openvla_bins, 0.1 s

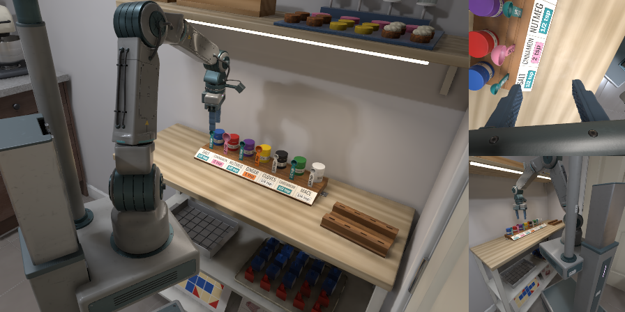R -69 -117 1202, -5 86 51, -20 49 -85, 60. Base. Camera 1544, 6 -86 -50

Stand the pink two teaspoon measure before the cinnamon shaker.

123 128 118 130 118 121 140 128 128 128
